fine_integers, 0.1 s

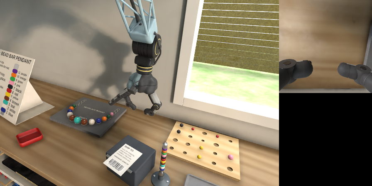R 820 -7 91, 0 6 -100, -5 100 6, 38, tips 0 -32 158, 30 125 157, 0 29 160, -30 124 157. Camera 277 -290 480, 79 42 -44, 48 -88 3
82045,-726,9091,-728,31390,945,3802,0,-3194,15783,3034,12471,15694,0,2939,16026,-3034,12433,15685

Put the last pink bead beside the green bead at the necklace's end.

82239,-6556,9473,-590,31439,828,3855,0,-3180,15789,3034,12510,15714,0,2933,16019,-3034,12452,15669
